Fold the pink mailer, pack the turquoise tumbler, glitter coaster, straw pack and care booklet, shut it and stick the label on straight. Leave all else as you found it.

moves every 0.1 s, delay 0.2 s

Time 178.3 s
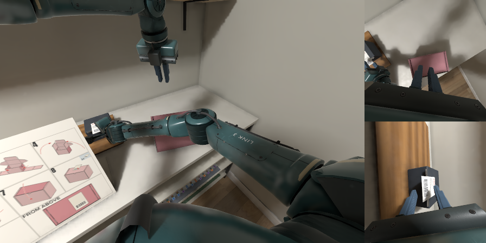C541 R405607352424543549463410523043e517562312 L486547359504596529599501483015e442498281 E485541

R500500500
R500500500500500500492
hold
R500500500500500500495
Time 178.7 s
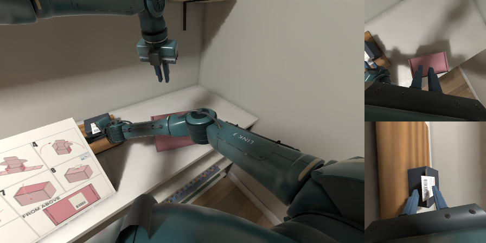C541 R405607352424543549463410523035e517562312 L486547359504596529599501483015e442498281 E485541

hold
hold
R500500500500500500492
R500498500
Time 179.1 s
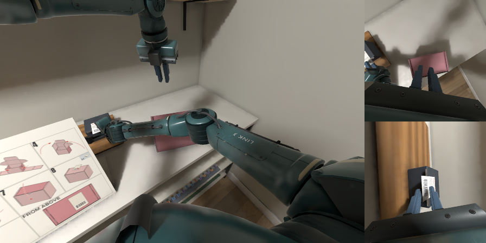C541 R405607352424543549463410523022e517562312 L486547359504596529599501483015e442498281 E485541

R500497500500500500494
R500496500
R500496500500500500497
hold
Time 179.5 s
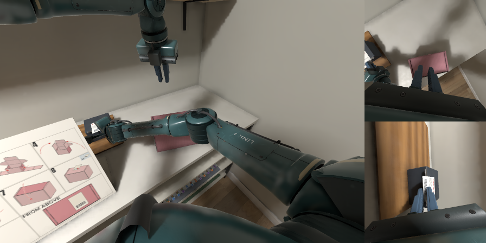C541 R405607352424543549463410523005e517562312 L486547359504596529599501483015e442498281 E485541

hold
hold
R501501499
R501498499
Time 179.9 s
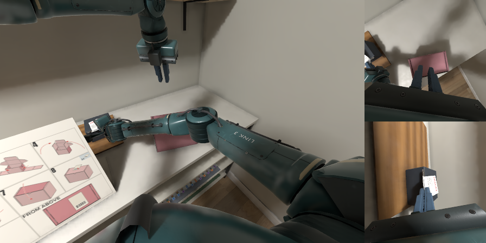C541 R405605352424543549464410523000e518561312 L486547359504596529599501483015e442498281 E485541

R501494498
R502488497
R503484496
R504480494
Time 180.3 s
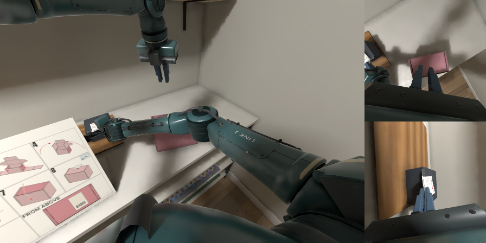C541 R405604352424543549464410523000e518560313 L486547359504596529599501483015e442498281 E485541

R505478493
R504485494
R501494498
hold
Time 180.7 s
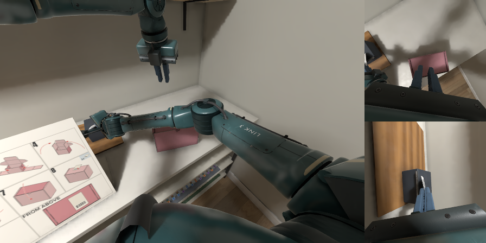C541 R407596349425543549464410524000e521555316 L486547359504596529599501483015e442498281 E485541

R499500500
R503499498
R518494494501503501500e518496509
R535487489502506502500e531499514
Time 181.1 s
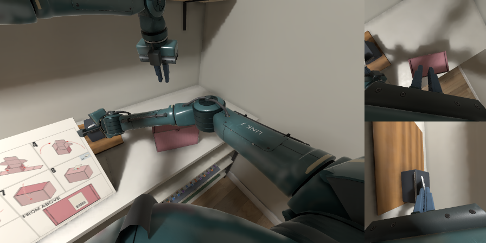C541 R407595349424543549463410523000e522554316 L486547359504596529599501483015e442498281 E485541

R544483486503508503500e537502514
R545483487504508503500e538500512
R545485488504508503500
R546485491503508503500
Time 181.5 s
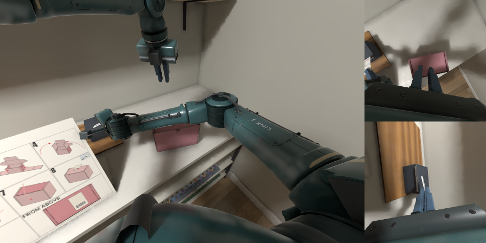C541 R419590345427540555467408524000e533554321 L486547359504596529599501483015e442498281 E485541

R547485492503508504500
R548485493504507503500
R548487495504507503500e535498502
R549488497503508503500e536496501 L500501500
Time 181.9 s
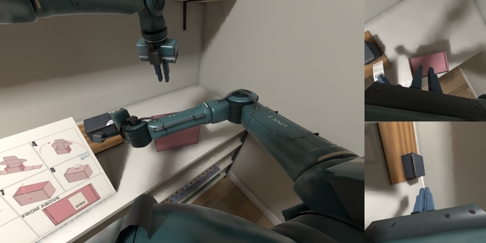C541 R438583340432534565475406522000e548554324 L486547359504596529599501483015e442498281 E485541

R550491500503508503500 L498508497
R550494503503508503500 L497515494
R549498506503506502500 L496517493
R549502507e548499489 L496517492
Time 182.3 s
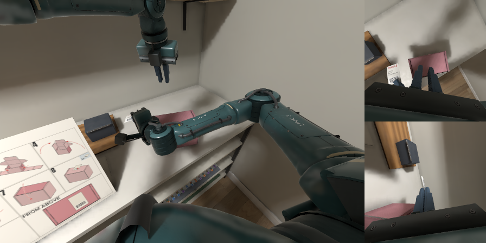C541 R459578339438528573481404520000e563553325 L486548358504596529599501483015e441498281 E485541

R549505510e554494485 L497518492
R547507512e554496480 L497518493
R546509513e552498475 L496517493
R545510513e548497472 L496517493
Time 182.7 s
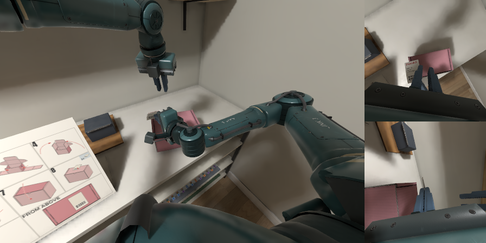C541 R480578342441525577484403519000e584553320 L484556355504596529599501483015e437498280 E485541

R537508510e538496475 L496518492
R526506508e526498481 L497517493
R513503504e513498490 L498510496
R505501502e503498497 L499504499
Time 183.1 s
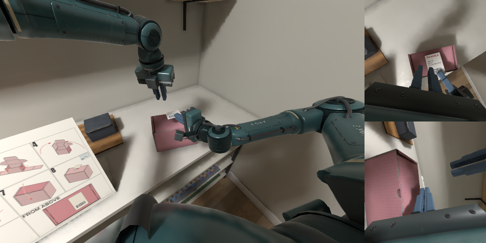C541 R498582347441525577484403519000e603552309 L483563352504596529599501483015e433498280 E485541

hold
hold
hold
hold
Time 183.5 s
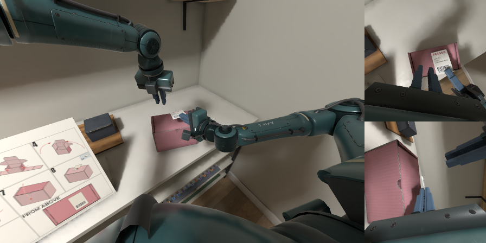C541 R501583348441525577484403519000e607551307 L482566351504596529599501483015e432498280 E485541

hold
R500505501 L511511509
R500511501 L523523518
R501515502500501501500 L529530522e534525519
R502514502 L527529522e531529518
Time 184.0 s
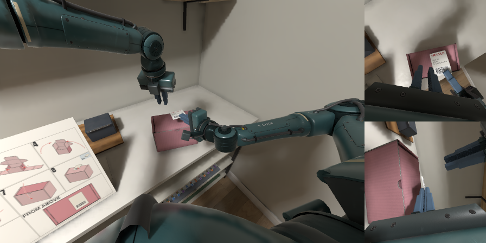C541 R501584348441525577484403519000e607551307 L485569354504596529599501483015e434500281 E485541

R501513501 L523532518e523534517
R500512502 L517535513e515535515
R500508502 L510532507e505529510
L503525503
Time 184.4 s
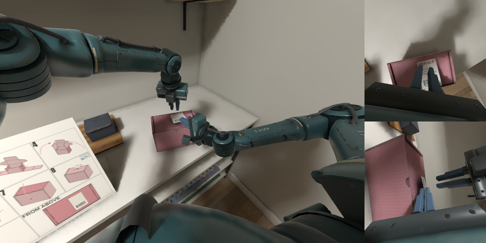C541 R502590349442524578485403519000e606555307 L495583362504596528599501483015e446513289 E485541

L500516501
L500511500
R500500500
L500507500
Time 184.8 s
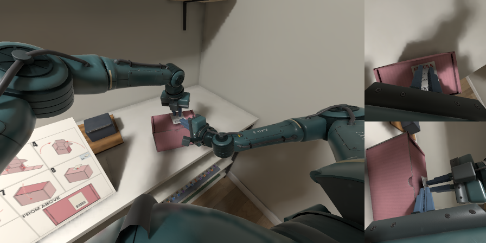C541 R502591349442524578485403519000e606556307 L497591364504596529599501484014e448522292 E485541

R500500499500500499497
hold
R500500500
R500500500500500500500
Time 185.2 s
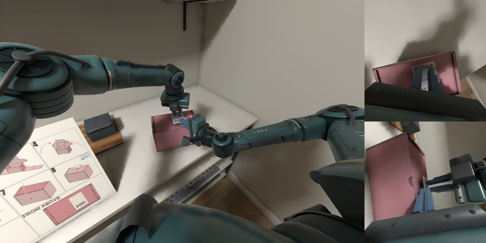C541 R502591350442524578485403519001e606556307 L497591364504596529599501484014e447522292 E485541

hold
hold
hold
hold
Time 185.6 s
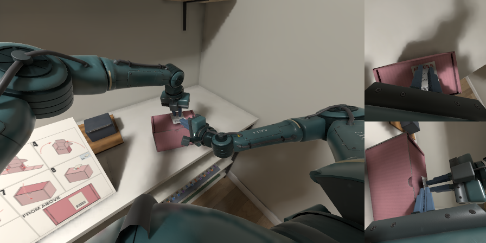C541 R502591350442524578485403519000e606556307 L497591364504596529599501484014e447522292 E485541

hold
hold
hold
hold
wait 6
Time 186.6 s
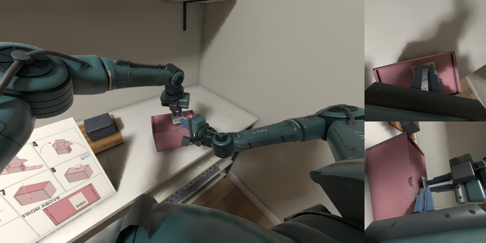C541 R502591350442524578485403519000e606556307 L497591364504596529599501484014e447522292 E485541

hold
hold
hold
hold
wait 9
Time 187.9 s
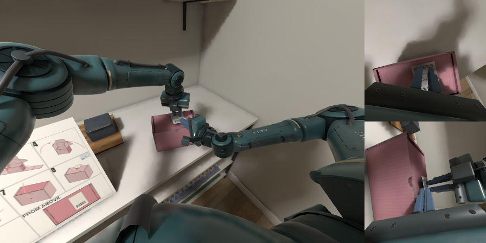C541 R502591350442524578485403519000e606556307 L497591364504596529599501484014e447522292 E485541

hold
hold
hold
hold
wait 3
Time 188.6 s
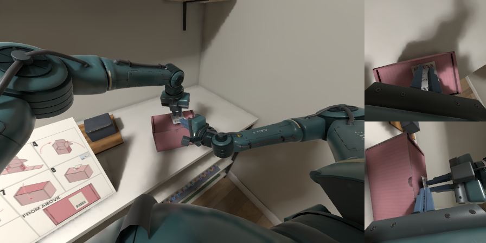C541 R502591350442524578485403519000e606556307 L497591364504596529599501484014e447522292 E485541

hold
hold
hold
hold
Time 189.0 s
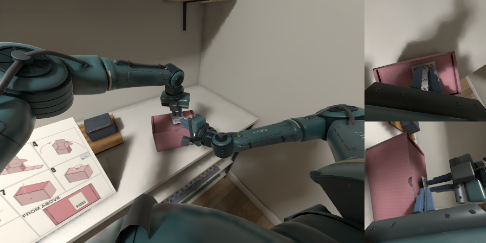C541 R502591350442524578485403519000e606556307 L497591364504596529599501484014e447522292 E485541

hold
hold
R500497500500500499513
R500494500
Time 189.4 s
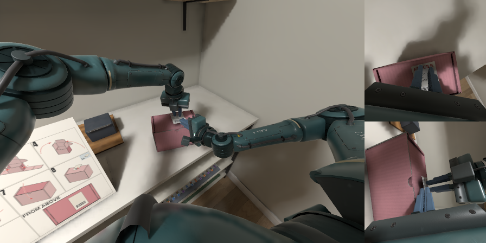C541 R502591350442524578485403519000e606556307 L497591364504596529599501484014e447522292 E485541

L500506500
R502499498
R506500494
R510500488
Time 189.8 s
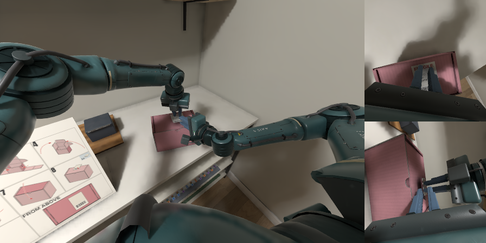C541 R502589349443525578484403519013e606555307 L497591364504596529599501484015e447522293 E485541

R513499484
R515498486 L500505500
R524495497 L500499500
R535493508 L500494501
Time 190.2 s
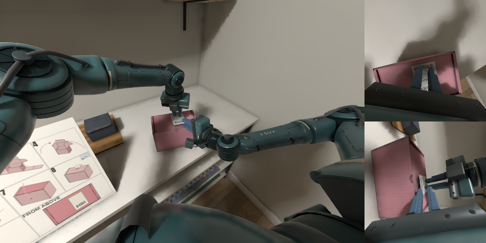C541 R505589345443525578484403519013e609555304 L497591364504596529599501484015e447522292 E485541

R541490513 L499492506
R542489513500500500540 L498496509
R542490514500500500540 L498503507
R540490513500500500537 L499507503
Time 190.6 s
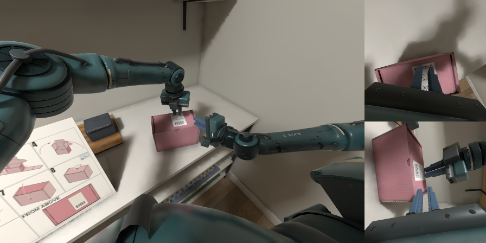C541 R519586346443525578484403519013e621550291 L497589364504596529599501483015e448522292 E485541

R533492510 L499507501
R524494508 L499506500
R513497505
L499503500
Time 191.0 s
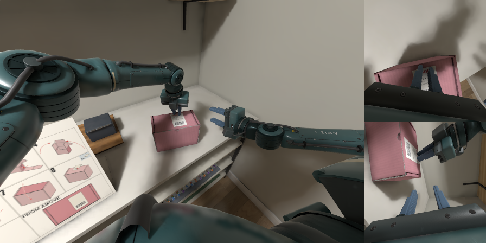C541 R535582351443525578484403519045e630545275 L496591366504596528599501483015e449524293 E485541

L499497500
L500492498
L504493486
L507499474e492479494
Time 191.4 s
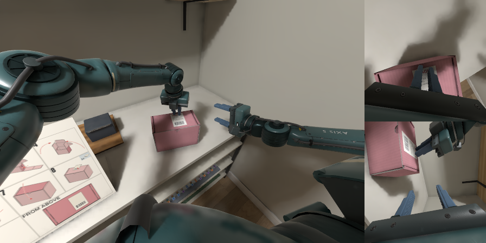C541 R538581352443525578484403519055e631544272 L496591366504596528599501483015e448524293 E485541

L505504480e495486496
L502507493
L501508500
L500506500
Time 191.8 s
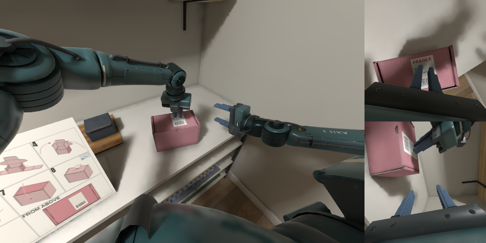C541 R538581352443525578484403519055e631544272 L498590359504596529599501483015e446518291 E485541

L500504499
L500503500
L500497500
L500492497
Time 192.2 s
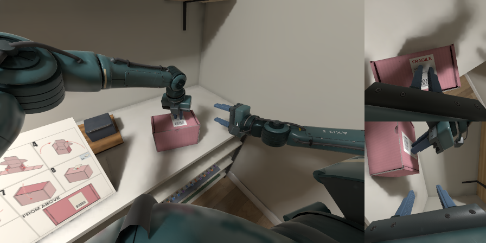C541 R538581352443525578484403519055e631544272 L498592359504596529599501483015e446519291 E485541

L503493486
L507499475
L506505480
L502507493
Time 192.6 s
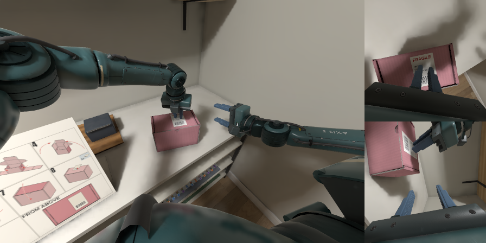C541 R538581352443525578484403519055e631544272 L499590356504596529599501483015e445517290 E485541

L499507500
L500506500
hold
hold
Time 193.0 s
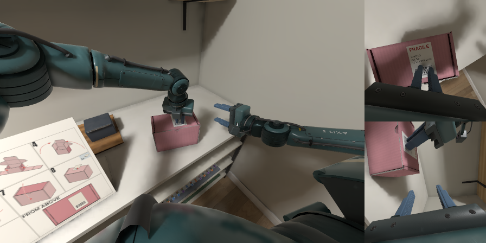C541 R538581352443525578484403519055e631544272 L500592351504596529599501483015e444515290 E485541

L500501500e503497499
L500496500
L500480500
L499463499500499500540
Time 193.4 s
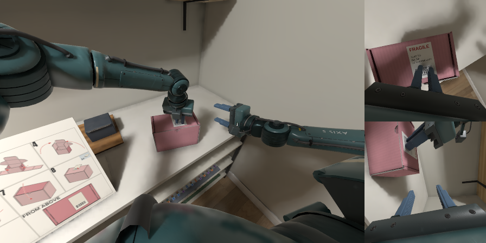C541 R538581352443525578484403519055e631544272 L500592352504596529599501483015e444515290 E485541

L495457493500499500540
L490460486500500500540e486474486
L485465479500500500539
L482469474
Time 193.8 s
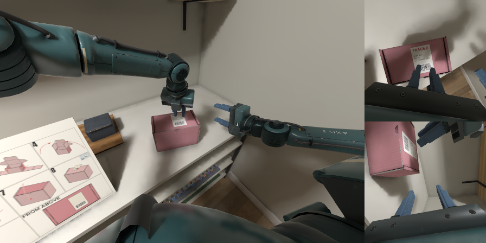C541 R538581352443525578484403519055e631544272 L499580350503596529599501484027e442509287 E485541

L481472472
L481474472
L484479477
L489485483e488487486
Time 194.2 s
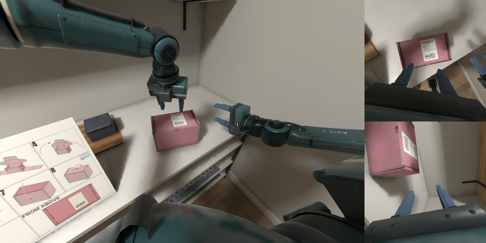C541 R538581352443525578484403519055e631544272 L492566340504596529599501484063e433498279 E485541

L494492491
hold
hold
hold
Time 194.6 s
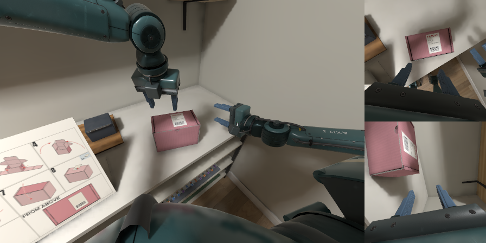C541 R538581352443525578484403519055e631544272 L487559332504596529599501484066e426492273 E485541

hold
hold
hold
hold
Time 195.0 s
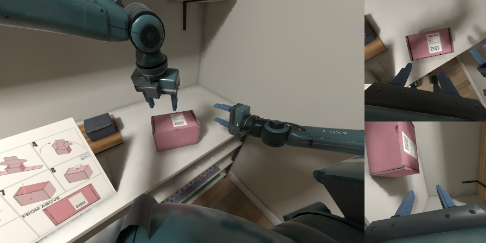C541 R538581352443525578484403519055e631544272 L487559332504596529599501484066e426492273 E485541

hold
hold
hold
hold
